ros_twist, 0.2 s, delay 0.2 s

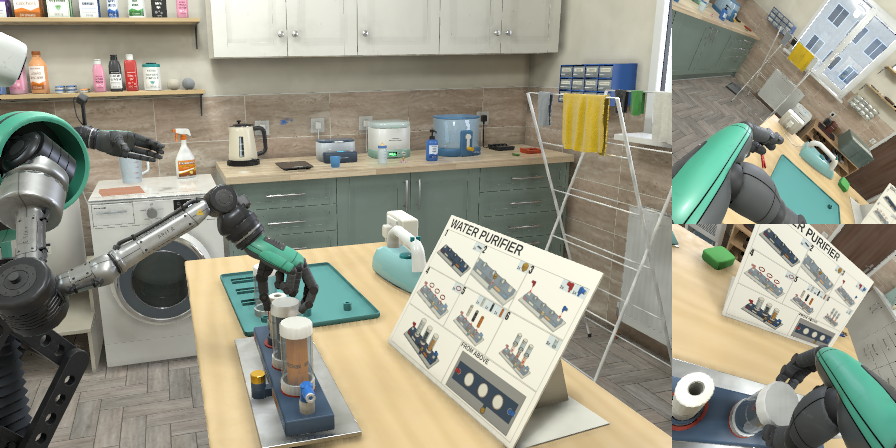R 221 -630 158, 1 0 -100, 54 -84 1, 47, tips 15 13 124, 24 75 125, 5 75 126, -10 43 56, -22 42 51. L 494 94 366, 1 -96 -27, -100 -4 8, 96, tips 15 12 123, 21 -106 124, 4 -106 125, -13 -107 122, -28 -104 102. Base. Camera -580 -1316 570, 79 56 -24, 58 -82 -2

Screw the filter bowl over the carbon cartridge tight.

right_twist: {linear: {x: 0.000, y: 0.000, z: 0.000}, angular: {x: 0.03, y: 0.00, z: -0.97}}
right_gripper: {position: 0.032}
right_thumb: {thumb_x: 0.000, thumb_y: 0.000, thumb_z: 0.000}
right_index: {index_x: 0.000, index_y: 0.000, index_z: 0.000}
right_middle: {middle_x: 0.000, middle_y: 0.000, middle_z: 0.000}
right_ring: {ring_x: 0.000, ring_y: 0.000, ring_z: 0.000}
right_little: {little_x: 0.000, little_y: 0.000, little_z: 0.000}
left_twist: {linear: {x: 0.000, y: 0.000, z: 0.000}, angular: {x: 0.00, y: 0.00, z: 0.00}}
left_gripper: {position: 0.096}
left_thumb: {thumb_x: 0.000, thumb_y: 0.000, thumb_z: 0.000}
left_index: {index_x: 0.000, index_y: 0.000, index_z: 0.000}
left_middle: {middle_x: 0.000, middle_y: 0.000, middle_z: 0.000}
left_ring: {ring_x: 0.000, ring_y: 0.000, ring_z: 0.000}
left_little: {little_x: 0.000, little_y: 0.000, little_z: 0.000}
cmd_vel: {linear: {x: 0.000, y: 0.000}, angular: {z: 0.00}}
